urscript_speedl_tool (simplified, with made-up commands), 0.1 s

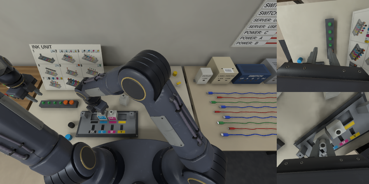R -202 640 284, 0 100 0, 85 0 -53, 18. L -525 570 335, 0 100 0, 17 0 99, 32. Base. Head 0 57. Camera 1544, 0 84 54, 100 0 0

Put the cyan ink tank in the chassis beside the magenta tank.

right: speedl(in_tool([0.005, 0.000, 0.028, 0.00, 0.00, 0.00]), a=5)
right: rq_move(255)
left: speedl(in_tool([0.000, 0.000, 0.000, 0.00, 0.00, 0.00]), a=5)
left: rq_move(182)
set_base([0.000, 0.000, 0.00])
set_head([0.00, 0.00])
